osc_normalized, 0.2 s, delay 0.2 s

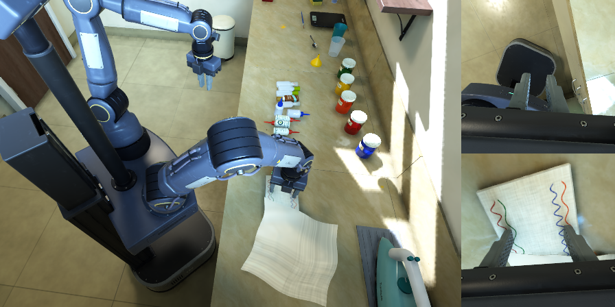R 395 -385 871, -1 0 -100, 59 -81 0, 70. L 380 51 1065, 0 0 -100, 34 -94 0, 22. Camera -21 -589 1706, 36 44 -82, 79 -62 2

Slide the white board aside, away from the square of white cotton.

[0.003, -0.002, -0.028, 0.000, 0.000, 0.000, -0.27, 0.000, 0.000, 0.000, 0.000, 0.000, 0.000, 0.61]
